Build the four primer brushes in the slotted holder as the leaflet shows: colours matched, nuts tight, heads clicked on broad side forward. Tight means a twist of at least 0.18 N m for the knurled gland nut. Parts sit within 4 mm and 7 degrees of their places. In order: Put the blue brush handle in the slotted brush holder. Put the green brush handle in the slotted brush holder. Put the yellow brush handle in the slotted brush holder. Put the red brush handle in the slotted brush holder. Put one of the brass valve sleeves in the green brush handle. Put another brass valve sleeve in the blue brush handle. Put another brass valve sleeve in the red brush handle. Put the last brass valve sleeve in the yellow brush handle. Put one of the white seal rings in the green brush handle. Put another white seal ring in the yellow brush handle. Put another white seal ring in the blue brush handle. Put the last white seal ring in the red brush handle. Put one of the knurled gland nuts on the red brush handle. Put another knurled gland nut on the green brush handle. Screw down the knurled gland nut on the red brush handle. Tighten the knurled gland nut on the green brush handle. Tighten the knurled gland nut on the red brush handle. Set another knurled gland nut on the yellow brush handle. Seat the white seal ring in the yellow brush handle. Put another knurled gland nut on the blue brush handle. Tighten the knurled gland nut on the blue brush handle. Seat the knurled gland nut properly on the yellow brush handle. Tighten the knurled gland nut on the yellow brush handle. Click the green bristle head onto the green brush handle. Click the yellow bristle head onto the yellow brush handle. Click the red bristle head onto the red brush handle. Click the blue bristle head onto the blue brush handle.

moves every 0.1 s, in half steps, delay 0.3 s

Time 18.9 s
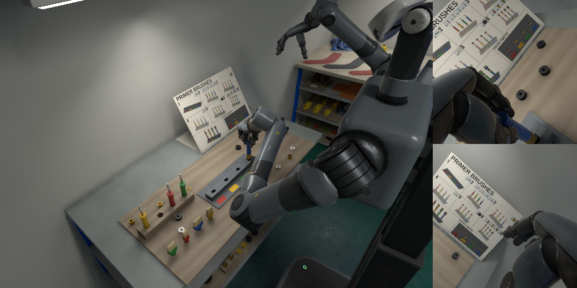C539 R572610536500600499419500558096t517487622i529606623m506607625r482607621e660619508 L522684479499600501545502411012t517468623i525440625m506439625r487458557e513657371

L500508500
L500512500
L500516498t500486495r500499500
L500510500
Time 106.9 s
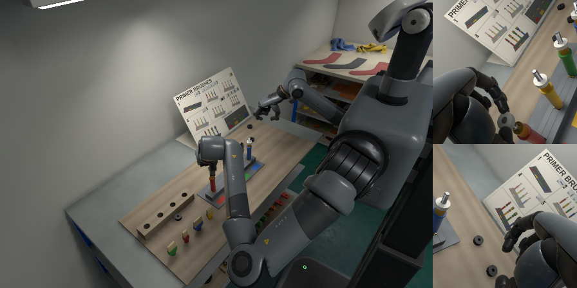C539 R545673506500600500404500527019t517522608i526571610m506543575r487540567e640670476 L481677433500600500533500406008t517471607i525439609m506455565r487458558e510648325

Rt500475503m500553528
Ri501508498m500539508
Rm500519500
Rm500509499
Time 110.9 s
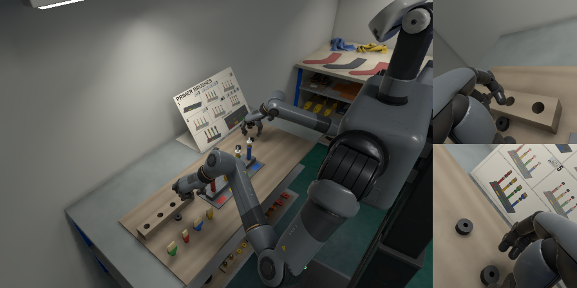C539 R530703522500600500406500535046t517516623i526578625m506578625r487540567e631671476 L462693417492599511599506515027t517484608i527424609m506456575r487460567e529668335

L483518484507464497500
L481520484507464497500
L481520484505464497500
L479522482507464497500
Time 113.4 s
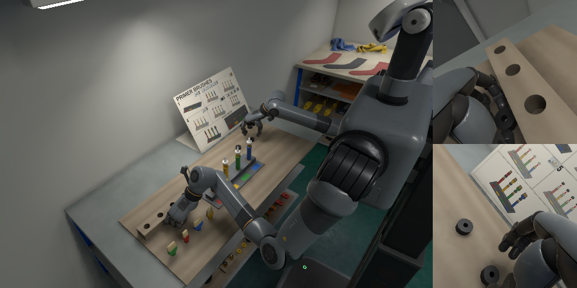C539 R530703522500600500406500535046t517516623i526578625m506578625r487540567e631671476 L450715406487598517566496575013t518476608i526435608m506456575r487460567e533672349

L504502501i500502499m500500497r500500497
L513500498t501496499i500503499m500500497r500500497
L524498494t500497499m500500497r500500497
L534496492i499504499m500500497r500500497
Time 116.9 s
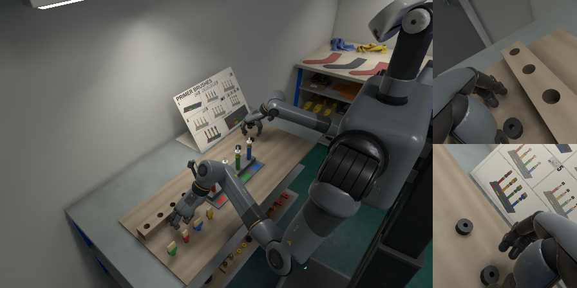C539 R530703522500600500406500535046t517516623i526578625m506578625r487540567e631671476 L457707404487598517566496575096t517511622i529396624m506401625r487460566e536673346

hold
hold
hold
hold
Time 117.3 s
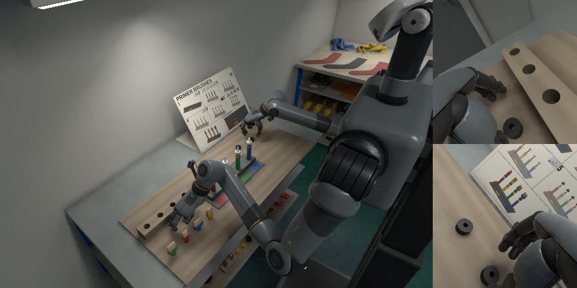C539 R530703522500600500406500535046t517516623i526578625m506578625r487540567e631671476 L457707404487598517566496575096t517513622i529394623m506393624r487460566e536673346

L500496500500506500500t500493502i500501500m500502500
L502492500498510502500t500486502i499507501m500508500
L502490500498514502500t500482502i499511501m500513500
L500490500498516502500t500486501i499514501m500513501
L500490498496516501500t500489500i499513500m500513500
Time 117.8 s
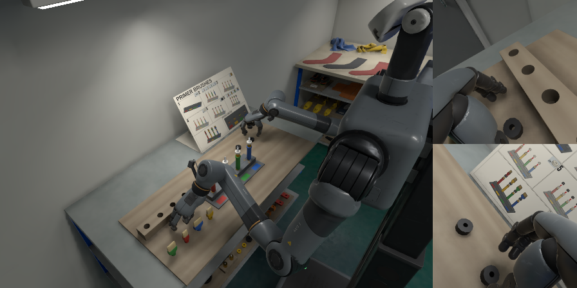C539 R530703522500600500406500535046t517516623i526578625m506578625r487540567e631671476 L457706405488598517569496573095t517508623i529396624m506396624r487460566e536673345

L500492500498516502500t500488500i499512500m500512500
L500492500498516502500t500493500i499511500m500512500
L500490500498516502500t500494500i500505500m500506500
L502490500498516502500i500505500m500505500
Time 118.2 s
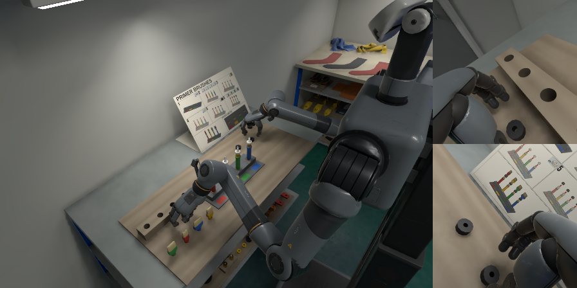C539 R530703522500600500406500535046t517516623i526578625m506578625r487540567e631671476 L457704405489598516577499564062t517491624i527413625m506412625r487460566e536672342

L502492500497516504500t500499500i500501500m500501500
L500492500497516504500t500496500i500503500m500503500r500500498
L500492500498516502500t500501500i500501500m500501500r500500501
L500492500498514502500t500496500i500503500m500503500r500500499
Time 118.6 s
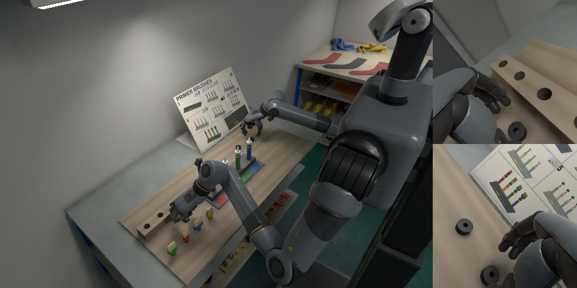C539 R530703522500600500406500535046t517516623i526578625m506578625r487540567e631671476 L458702405489598515584501554049t517485624i527420625m506420625r487460566e535671338

L500492500498514502500t500501500i500501500m500501500r500500501
L500492500498516502500e492490478
L500492498498516502500r500500501
L502494498498516502500
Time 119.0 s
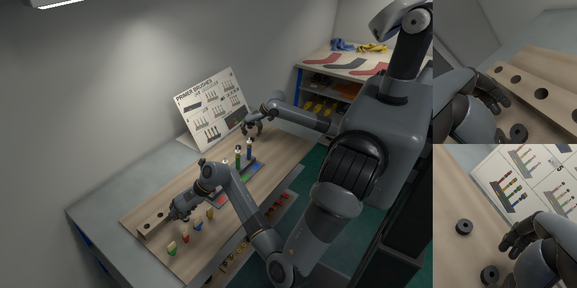C539 R530703522500600500406500535046t517516623i526578625m506578625r487540567e631671476 L457700405489598514590503544045t517483624i526422625m506422625r487460566e535670335

L502494500498516502500
L500492502498516502500
L500492500498516502500
L500494500498516502500
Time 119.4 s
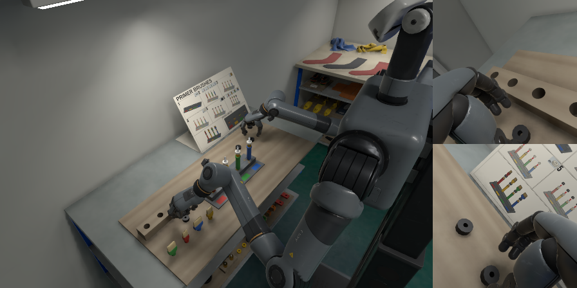C539 R530703522500600500406500535046t517516623i526578625m506578625r487540567e631671476 L458699405490599514594505532046t517485624i526422625m506422625r487460567e534668331

L500494498498516502500
L502492500498516502500
L502492500498516502500
L500494500498516502500
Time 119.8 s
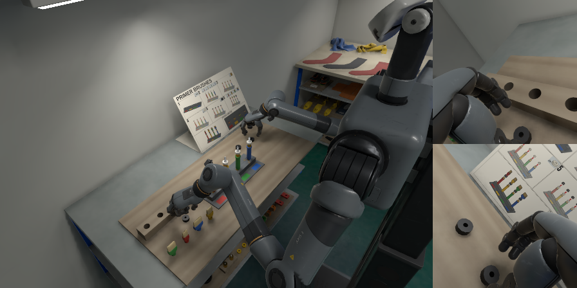C539 R530703522500600500406500535046t517516623i526578625m506578625r487540567e631671476 L458697405490599513598507520046t517485624i526422625m506422625r487460567e533667327

L500494500498516500500
L500492500498516500500
L500492500498514502500
L502494500500514502500
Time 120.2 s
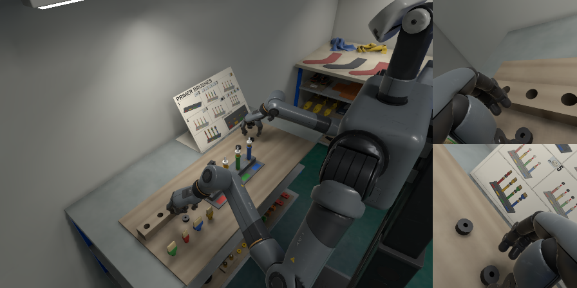C539 R530703522500600500406500535046t517516623i526578625m506578625r487540567e631671476 L458696405491599512599508508046t517485624i526422625m506422625r487460567e532665324

L502494498500516502500
L502494500498516502500
L500494500498516502500
L500494500498516502500e489484482
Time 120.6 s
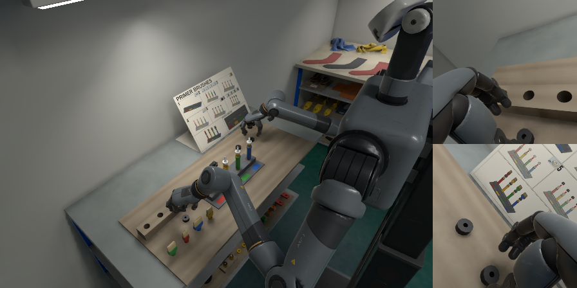C539 R530703522500600500406500535046t517516623i526578625m506578625r487540567e631671476 L458694405492599512600509496046t517485624i526422625m506422625r487460567e532663321

L500494500498516502500
L502494500498516500500
L502494500498516500500
L500494500498516502500
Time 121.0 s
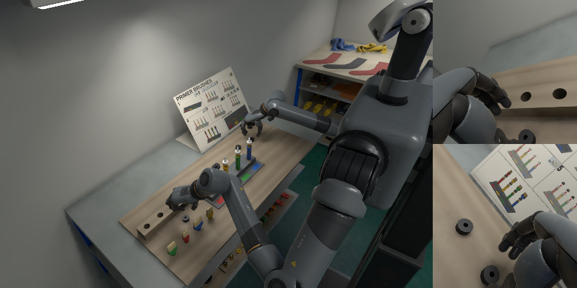C539 R530703522500600500406500535046t517516623i526578625m506578625r487540567e631671476 L458693405492599511598510484046t517485624i526422625m506422625r487460567e530660317

L500492500498516502500
L500492500498516500500
L500494500500516500500
L500494500500516502500
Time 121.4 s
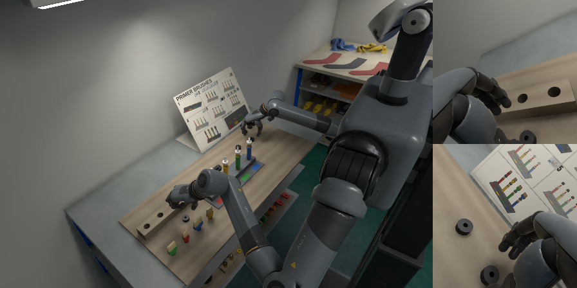C539 R530703522500600500406500535046t517516623i526578625m506578625r487540567e631671476 L458692405492599510596510473046t517485624i526422625m506422625r487460567e529658315

L502494500498516502500
L500494500498516502500
L498494500498516500500
L498494500498516500500
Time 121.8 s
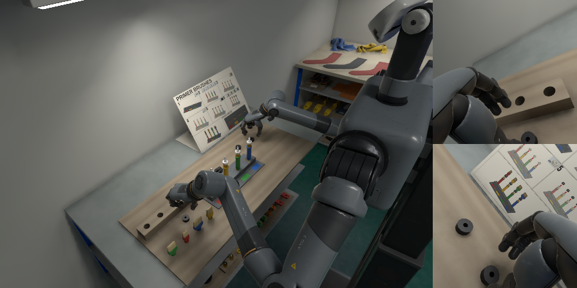C539 R530703522500600500406500535046t517516623i526578625m506578625r487540567e631671476 L458690405493599509591510460046t517485624i526422625m506422625r487460567e528654312

L498494500500514502500
L500496500500508502500
hold
hold
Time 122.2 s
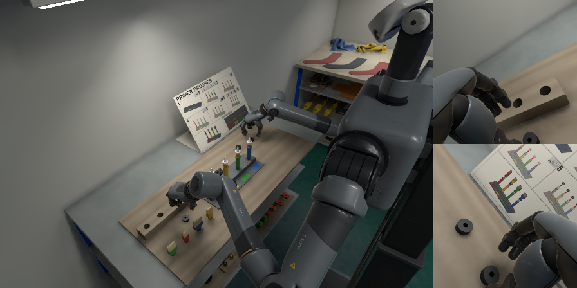C539 R530703522500600500406500535046t517516623i526578625m506578625r487540567e631671476 L458689405494599509587510451046t517485624i526422625m506422625r487460567e526651310

hold
L500498500500508500500
L498496500498514500500
L496494499498516500500
L496494499498516500500
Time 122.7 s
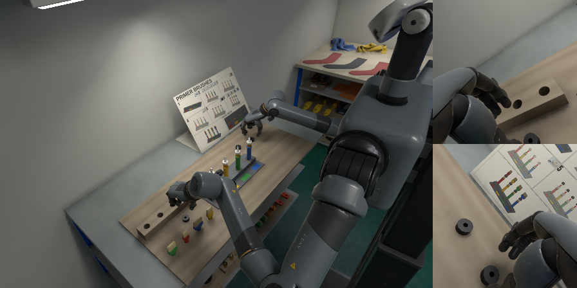C539 R530703522500600500406500535046t517516623i526578625m506578625r487540567e631671476 L458689405494599509585510448046t517485624i526422625m506422625r487460567e526650309

L496494499498516502500
L496496501498516502500
L496500501498516500500
L496502499498516500500
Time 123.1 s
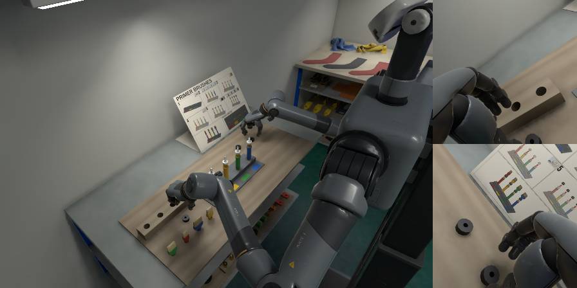C539 R530703522500600500406500535046t517516623i526578625m506578625r487540567e631671476 L457688405495600508578509438046t517485624i526422625m506422625r487460567e523645307

L496502499500516500500
L498504500500516500500
L498506500498516500500e487476495
L498506500498516500500
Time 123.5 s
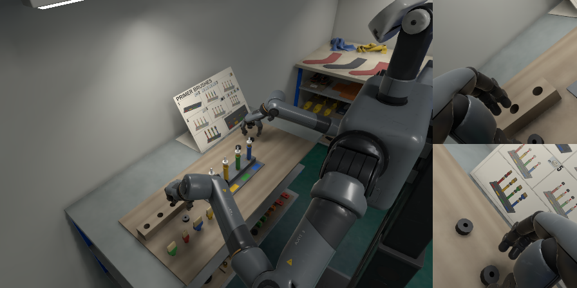C539 R530703522500600500406500535046t517516623i526578625m506578625r487540567e631671476 L456688405495600507570508429046t517485624i526422625m506422625r487460567e521642306

L496506499498516500500
L498506500500516500500
L500506500500516502500
L500506500498516502500
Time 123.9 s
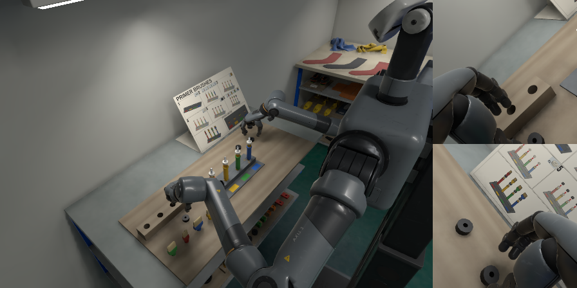C539 R530703522500600500406500535046t517516623i526578625m506578625r487540567e631671476 L456689405496600506562507422046t517485624i526422625m506422625r487460567e518638306

L498504500498516500500
L498504500498514500500
L500506500498514500500
L500506500500516500500
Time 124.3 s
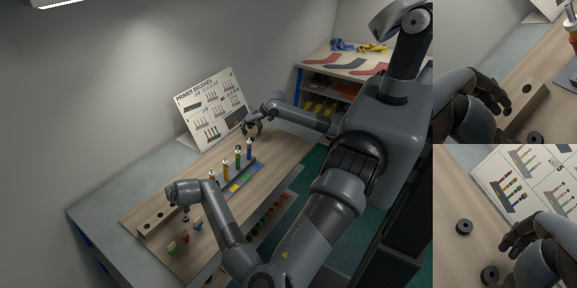C539 R530703522500600500406500535046t517516623i526578625m506578625r487540567e631671476 L456690405496600505550507414046t517485624i526422625m506422625r487460567e516634306

L498506500500516500500
L500506500498516500500
L500506500498516500500
L500506500498516500500
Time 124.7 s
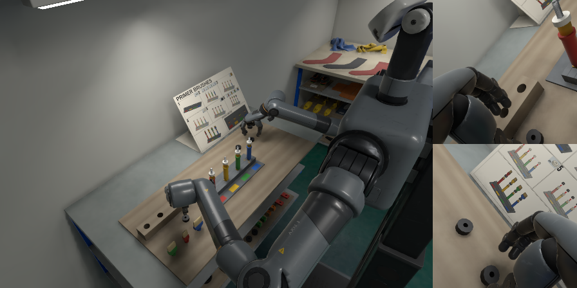C539 R530703522500600500406500535046t517516623i526578625m506578625r487540567e631671476 L455692405497600505540506408046t517485624i526422625m506422625r487460567e514632306

L500506500498516500500
L498506500498516500500
L498506500500516500500
L500506500500516500500
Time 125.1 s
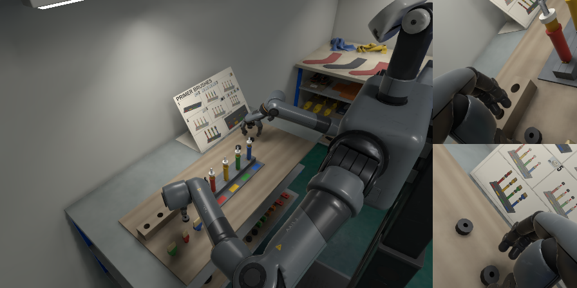C539 R530703522500600500406500535046t517516623i526578625m506578625r487540567e631671476 L455693405497600504528504404046t517485624i526422625m506422625r487460567e512631308

L500508500498516500500
L500506502498516500500
L500506500498516500500
L500506500498516500500
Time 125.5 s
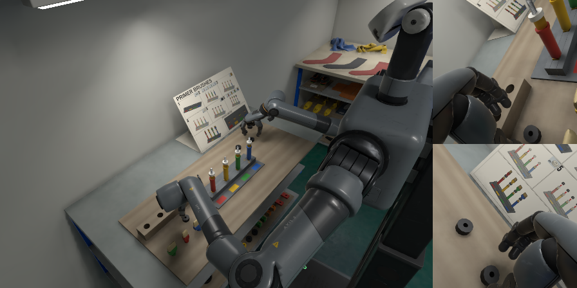C539 R530703522500600500406500535046t517516623i526578625m506578625r487540567e631671476 L455695405498600503516504401046t517485624i526422625m506422625r487460567e510631310

L498506500500516500500
L500508500500516500500
L500508500498516500500
L500506502498516500500
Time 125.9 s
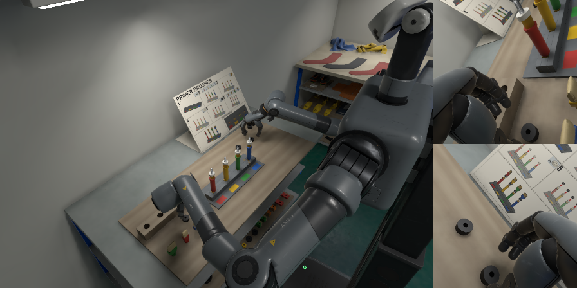C539 R530703522500600500406500535046t517516623i526578625m506578625r487540567e631671476 L455696405499600502504502400046t517485624i526422625m506422625r487460567e509632312

L500506500498516500500
L500508500500516500500
L500508500500516500500
L500508500498516500500
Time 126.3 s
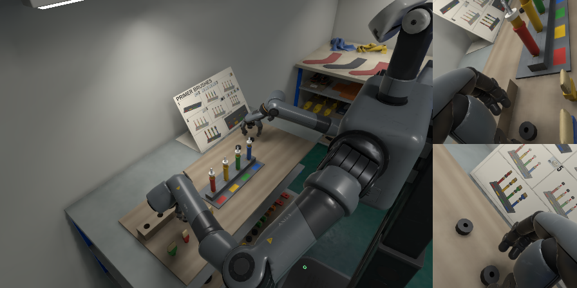C539 R530703522500600500406500535046t517516623i526578625m506578625r487540567e631671476 L455698405499600501492501400046t517485624i526422625m506422625r487460567e507633315

L500508500498516500500
L500510500498516500500
L500510500500516500500
L500508502500514500500e491500515
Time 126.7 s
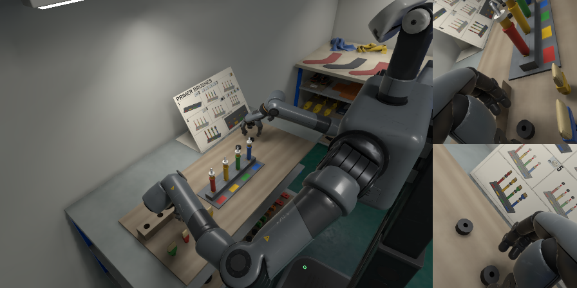C539 R530703522500600500406500535046t517516623i526578625m506578625r487540567e631671476 L455700405499600501479501402046t517485624i526422625m506422625r487460567e506635318

L500508500498512500500
L500506500498512500500
L500504500
hold
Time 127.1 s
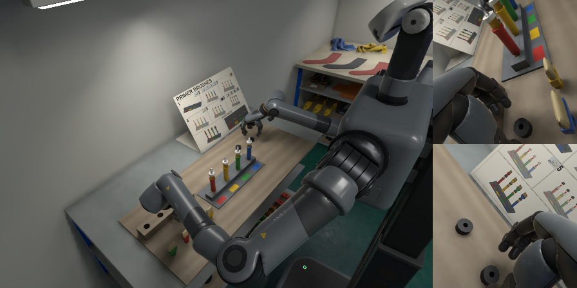C539 R530703522500600500406500535046t517516623i526578625m506578625r487540567e631671476 L455702405500600500468500405046t517485624i526422625m506422625r487460567e504635322

L500500500
hold
L502502500t500497500i500503500m500503500
L506512501i500502500m500502500
L510522500t500492499i500504500m500504499r500500498
